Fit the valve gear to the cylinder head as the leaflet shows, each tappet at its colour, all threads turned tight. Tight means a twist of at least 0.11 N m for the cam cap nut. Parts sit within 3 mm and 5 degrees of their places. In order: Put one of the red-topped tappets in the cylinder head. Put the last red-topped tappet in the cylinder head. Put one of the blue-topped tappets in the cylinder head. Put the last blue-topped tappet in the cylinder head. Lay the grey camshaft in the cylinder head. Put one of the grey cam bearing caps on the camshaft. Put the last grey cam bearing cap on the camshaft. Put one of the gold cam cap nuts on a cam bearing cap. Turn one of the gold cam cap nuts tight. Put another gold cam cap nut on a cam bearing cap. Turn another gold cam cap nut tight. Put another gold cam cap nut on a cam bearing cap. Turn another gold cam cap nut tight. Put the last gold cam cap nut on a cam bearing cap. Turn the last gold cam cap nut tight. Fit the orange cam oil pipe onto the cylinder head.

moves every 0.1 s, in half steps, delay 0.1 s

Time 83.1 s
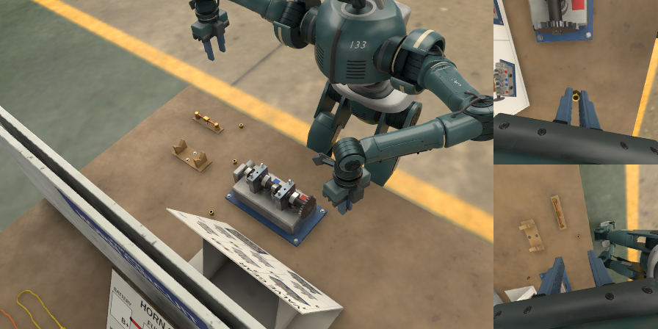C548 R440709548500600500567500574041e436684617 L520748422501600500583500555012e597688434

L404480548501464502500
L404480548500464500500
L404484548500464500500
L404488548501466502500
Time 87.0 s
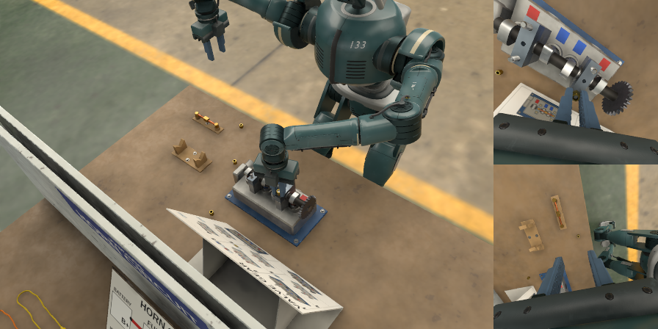C548 R440709548500600500567500574041e436684617 L481753441500600500588500452012e556692439

L502500499498610501500
L500500500497610500500
L500500500497610500500
L500500500498610501500
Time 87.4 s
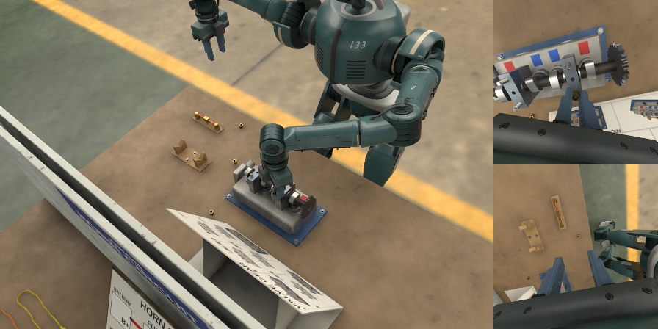C548 R440709548500600500567500574041e436685617 L481753441500600500525500403012e556693439

L500502500497610500500
L500502500497610500500
L500502500497610500500
L500502500497610500500
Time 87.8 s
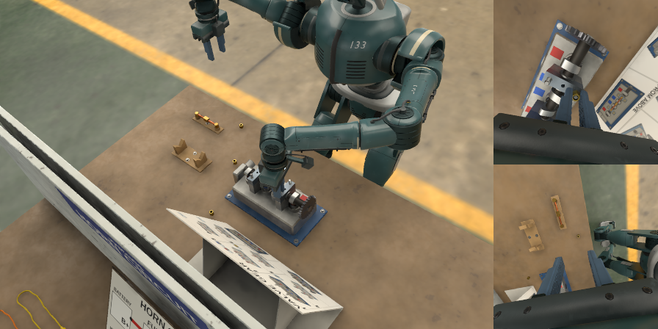C548 R440709548500600500567500574041e436684617 L481753441500600500447500415012e556696438

L500502500497608500500e504500499
L500502500497610500500
L500502500497610500500
L500502500497610500500
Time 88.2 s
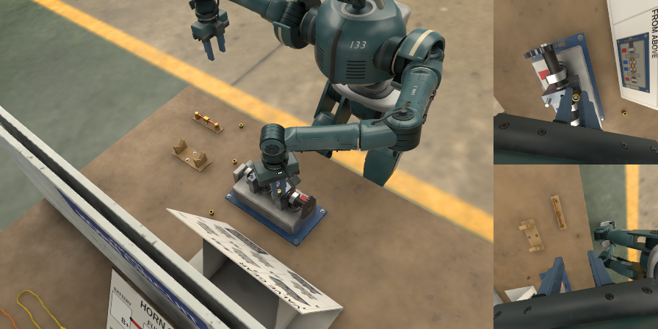C548 R440709548500600500567500574041e436684617 L481753441500600500402500481012e556696438

L500502500497610500500
L500502500497610500500
L500502500499610498500
L500502500499602498510
